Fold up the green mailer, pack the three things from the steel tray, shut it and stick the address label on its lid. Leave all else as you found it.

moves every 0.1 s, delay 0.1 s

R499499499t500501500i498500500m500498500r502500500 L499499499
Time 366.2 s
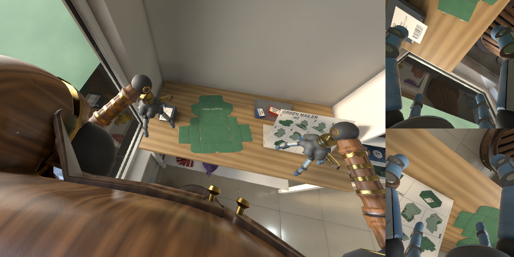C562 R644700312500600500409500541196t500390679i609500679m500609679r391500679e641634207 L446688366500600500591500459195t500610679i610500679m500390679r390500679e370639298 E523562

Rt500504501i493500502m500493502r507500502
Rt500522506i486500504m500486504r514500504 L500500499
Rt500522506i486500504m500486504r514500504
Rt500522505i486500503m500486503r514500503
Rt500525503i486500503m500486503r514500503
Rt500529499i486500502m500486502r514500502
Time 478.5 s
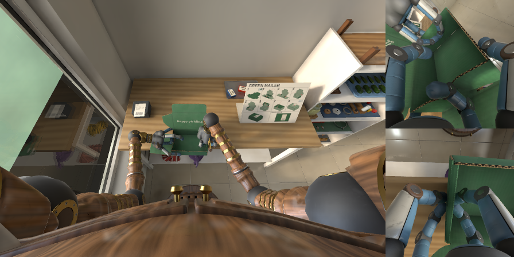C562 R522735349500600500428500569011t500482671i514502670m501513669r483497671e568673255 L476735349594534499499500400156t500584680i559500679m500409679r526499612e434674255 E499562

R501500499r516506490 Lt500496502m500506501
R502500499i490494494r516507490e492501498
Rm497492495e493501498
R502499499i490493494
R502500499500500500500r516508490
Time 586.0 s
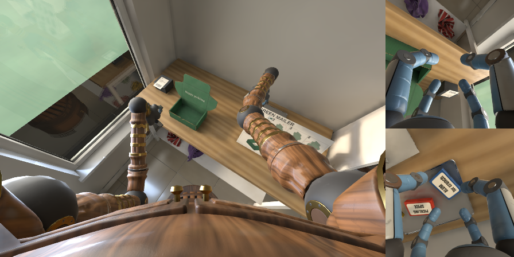C562 R614727418500600500525500597095t500430679i542500679m500545679r457500679e560633332 L438701377499593536430525433066t500542678i543500679m500457679r458500678e436674254 E499562

R500519499
R500515498
R499514498501500500500
R499513498
R499508498
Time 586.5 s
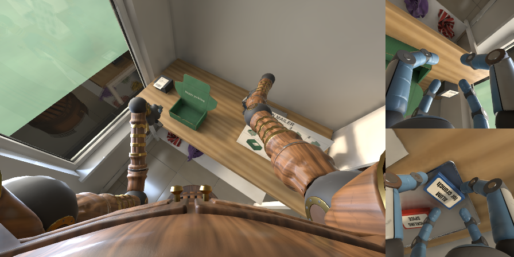C562 R614738419500600499529501596095t500430679i542500679m500545679r457500679e567631332 L438701377499593536430525433066t500542678i543500679m500457679r458500678e436674254 E499562

hold
Ri501501501
Ri502501502
Rt500503500i499500501m500497500r502500500
Rt500509500i494500501m500491500r508500500
Rt500512500i489501500m500488500r512500500
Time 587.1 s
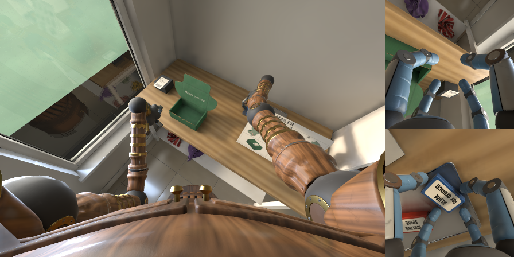C562 R614740419499600500529500596092t500432679i541499678m500543679r458500679e569631333 L438702377499593536430525433066t500542678i543500679m500457679r458500678e436674255 E499562

Rt500512500i488501500m500488500r512500500
Rt500513500i488500500m500487500r512500500
Rt500501500i494500500m500497499r502500500
Rt500510497i488500494m500485493r513500493
Rt500520494i476500486m500473485r526500486
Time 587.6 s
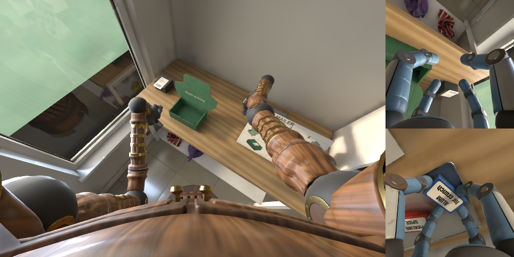C562 R614740419500600500529500596076t500440680i532500681m500536681r467500681e569631333 L438701377499593536430525433066t500542678i543500679m500457679r458500678e436674255 E499562

Rt500527491i467500479m500464479r534500479
Ri468500481r533500481
Ri469500482m500466481
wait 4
R499497498
hold
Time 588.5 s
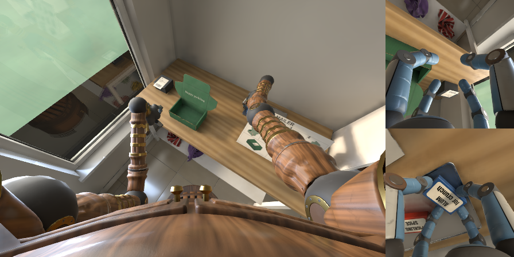C562 R614740419500600500529500596073t500442679i531500678m500535679r468500679e569631332 L438701377499593536430525433066t500542678i543500679m500457679r458500678e436674254 E499562

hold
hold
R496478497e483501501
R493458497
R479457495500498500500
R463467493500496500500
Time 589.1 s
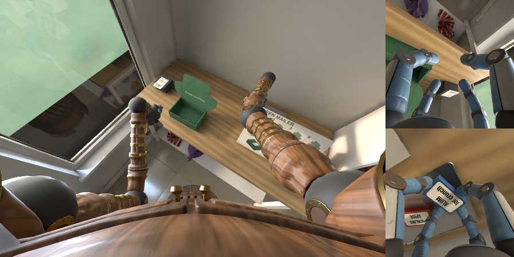C562 R612731418500600500529500596073t500442679i531500678m500535679r468500679e559633331 L438701377499593536430525433066t500542678i543500679m500457679r458500678e435674254 E499562

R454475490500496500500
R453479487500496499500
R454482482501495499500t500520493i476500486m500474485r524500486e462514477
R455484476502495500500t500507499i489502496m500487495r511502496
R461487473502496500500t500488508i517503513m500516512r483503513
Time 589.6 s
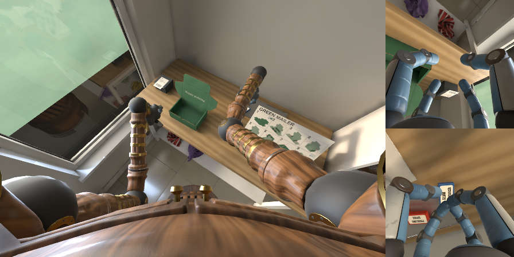C562 R590717413501600503521497598023t500467671i508497666m500510667r492497666e537642320 L438702377499593536430525433066t500542678i543500679m500457679r458500678e436674254 E499562

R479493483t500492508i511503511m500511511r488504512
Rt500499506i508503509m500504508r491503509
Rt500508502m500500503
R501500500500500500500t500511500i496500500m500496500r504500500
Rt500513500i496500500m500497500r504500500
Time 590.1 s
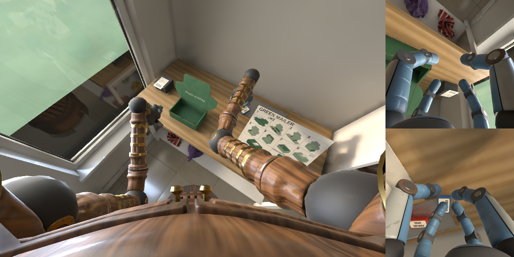C562 R579714407501600505518495598034t500465679i519500679m500518679r481500679e529648311 L438702377499593536430525433066t500542678i543500679m500457679r458500678e436674255 E499562

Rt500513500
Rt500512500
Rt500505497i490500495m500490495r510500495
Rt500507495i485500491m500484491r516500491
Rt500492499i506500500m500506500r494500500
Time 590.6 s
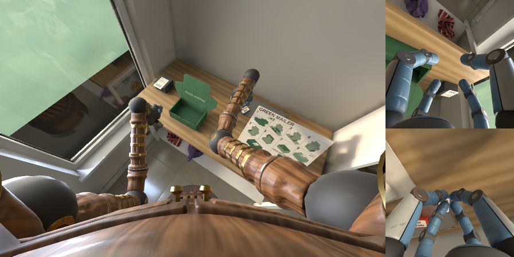C562 R579714407501600505518495598012t500482678i513500678m500514678r486500678e529648311 L438702377499593536430525433066t500542678i543500679m500457679r458500678e436674255 E499562

Rt500492500i506501501m500506501r494501501
Rt500491500i506502501m500506501r494502501
Rt500491499i506500500m500506500r494501500
Rt500489500i506500500m500506500r494500500
Rt500487501i506500500m500506500r494500500
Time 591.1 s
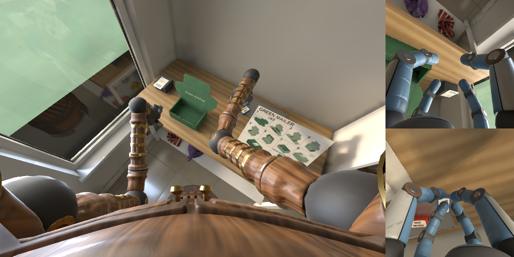C562 R579714407501600505518495598024t500473676i516500677m500517677r484500677e529648311 L438702377499593536430525433066t500542678i543500679m500457679r458500678e436674254 E499562

Rt500485502i506500500m500506500r494500500
Rt500484502i506500500m500506500r494500500
Rt500484502i506500500m500506500r494500500
Rt500485501i506500500m500506500r494500500
Ri506500500m500506499r493500500
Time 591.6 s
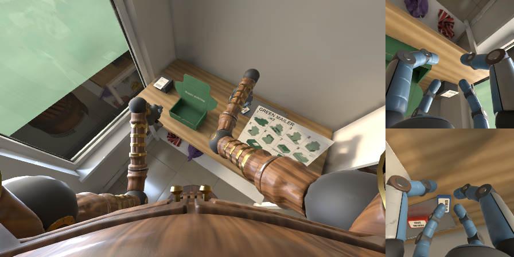C562 R579714407501600505518495598057t500450678i525500677m500526677r475500677e529648311 L438702377499593536430525433066t500542678i543500679m500457679r458500678e436674255 E499562

Ri507500500m500506499r492500501
Ri508500501m500507500r491500501
Ri509500501m500509501r491500502
Ri509500502m500509502r491500502
R501500499i509500501m500509501r492500501
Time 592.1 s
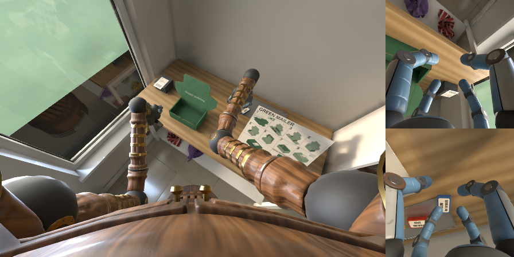C562 R579714407501600505518495598076t500440679i536500677m500536677r463500678e529648311 L438702377499593536430525433066t500542678i543500679m500457679r458500678e436674255 E499562

Rm500510501
Rm500509501r497500500
Rm500510501
Rm500510500
R502500500500502500500m500509500
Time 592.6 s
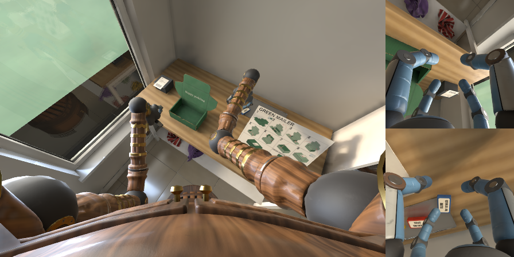C562 R579714407501600505518495598090t500440679i544500678m500549679r456500679e529648311 L438702377499593536430525433066t500542678i543500679m500457679r458500678e436674255 E499562

R508502503500508500500m500507500
R514504506499515501500
R518506507499517501500
R518506507500517501500
R517506507500518500500
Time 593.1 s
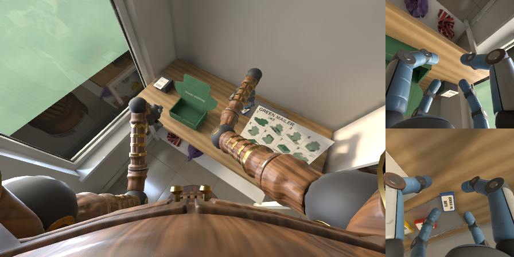C562 R585716409501600503536496593099t500440679i545500679m500559679r456500679e532645316 L438702377499593536430525433066t500542678i543500679m500457679r458500678e436674255 E499562

R517505507499518500500
R517505507499517501500
R518505507500517500500
R517505507500517500500
R517505507500517501500
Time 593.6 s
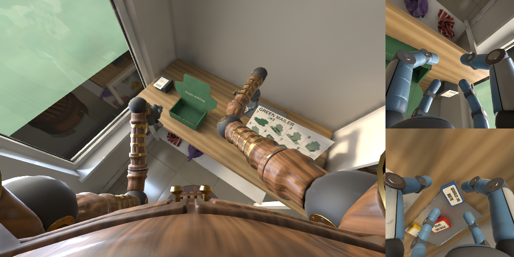C562 R595720414501600501565499576099t500440679i545500679m500559679r456500679e539639325 L438702377499593536430525433066t500542678i543500679m500457679r458500678e436674254 E499562

R517505507500518501500
R515504506499516500500
R509502503500509500500
Re502495505
hold
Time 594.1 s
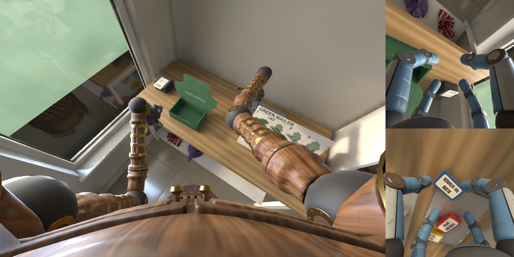C562 R603723417499600499584501554099t500440679i545500679m500559679r456500679e547633331 L438702377499593536430525433066t500542678i543500679m500457679r458500678e436674254 E499562

hold
R499509498
R498519498500500499500
R498522497
R498521498
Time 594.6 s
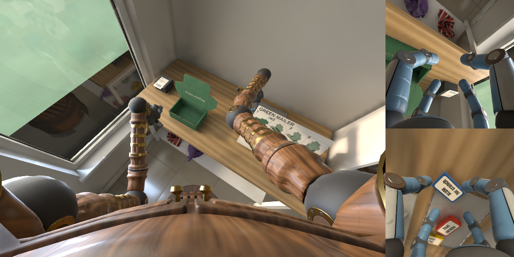C562 R602727417500600500584500554099t500440679i545500679m500559679r456500679e548633331 L438701377499593536430525433066t500542678i543500679m500457679r458500678e436674254 E499562

R499518498
R500515498
R500515499
R499514499
R500507499
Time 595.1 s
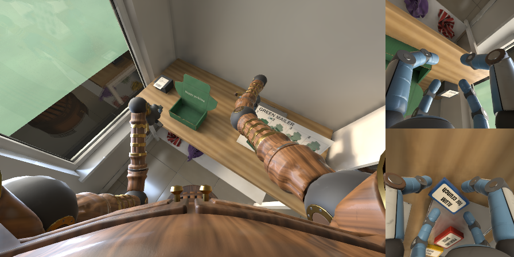C562 R602738417500600499584500554099t500440679i545500679m500559679r456500679e553634331 L438701377499593536430525433066t500542678i543500679m500457679r458500678e436674254 E499562

hold
R499499498
R499499498
hold
hold
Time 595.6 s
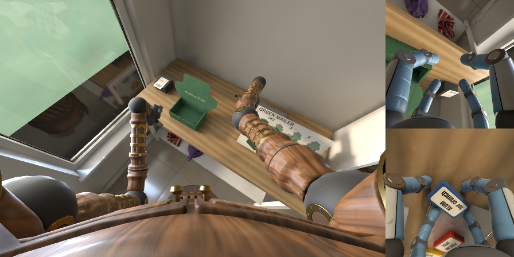C562 R602741417500600500584500554099t500440679i545500679m500559679r456500679e554634330 L438701377499593536430525433066t500542678i543500679m500457679r458500678e436674254 E499562

Rt500506500i495500500m500495500r505500500
Rt500511500i490500500m500489500r511500500
Rt500512500i489500500m500488500r512500500
Rt500512500i489500500m500488500r512500500
Rt500512500i488500500m500488500r512500500
Rt500499500i492500500m500501500r500500499
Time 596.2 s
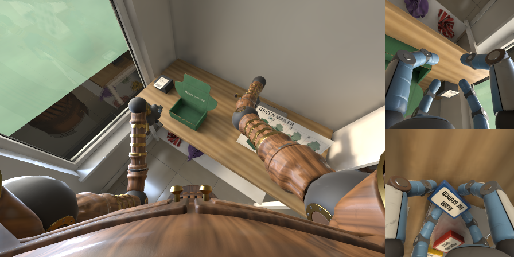C562 R602741417500600500584500554077t500452679i534500679m500549679r466500679e554634331 L438701377499593536430525433066t500542678i543500679m500457679r458500678e436674254 E499562

R499496498t500509496i488500494m500487495r512500494
R497480498500497500500t500518492i477500486m500474489r525500486
R495462497500492500500t500526489i469500480m501464484r534500480
R491464496500487500500t500524490r533500481e480498498
R489476494499483500500m500466485
